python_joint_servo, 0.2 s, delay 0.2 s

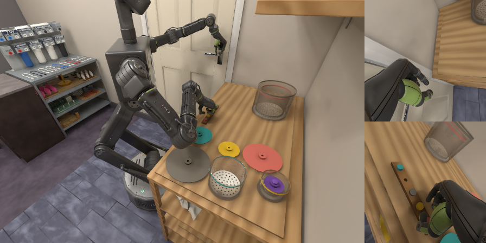R joints 41 33 -67 127 15 -97 73, 402 -78 42, 3 2 -100, 100 -1 3, 15, tips 17 26 106, 17 68 107, 6 44 74, -10 40 66, -21 39 60. L joints 87 56 -66 81 74 -86 23, 564 362 260, -17 0 -99, -99 0 17, 3, tips 15 -33 124, 16 -60 126, 7 -43 74, -10 -40 66, -21 -39 60. Torso joints 406. Base. Camera 190 -873 635, 6 78 -62, 100 -10 -3
right.servo_j([0.722, 0.567, -1.176, 2.222, 0.257, -1.694, 1.281])
right.gripper.move(0.015)
right.move_thumb(0.017, 0.026, 0.106)
right.move_index(0.017, 0.068, 0.107)
right.move_middle(0.006, 0.044, 0.074)
right.move_ring(-0.010, 0.040, 0.066)
right.move_little(-0.021, 0.039, 0.060)
left.servo_j([1.525, 0.972, -1.144, 1.421, 1.289, -1.509, 0.398])
left.gripper.move(0.003)
left.move_thumb(0.015, -0.033, 0.124)
left.move_index(0.016, -0.060, 0.126)
left.move_middle(0.007, -0.043, 0.074)
left.move_ring(-0.010, -0.040, 0.066)
left.move_little(-0.021, -0.039, 0.060)
torso.move(0.406)
base.move(0.000, 0.000, 0.000)

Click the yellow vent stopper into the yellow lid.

right.servo_j([0.720, 0.573, -1.174, 2.221, 0.259, -1.687, 1.278])
right.move_ring(-0.010, 0.041, 0.066)
left.gripper.move(0.004)
left.move_middle(0.006, -0.043, 0.074)
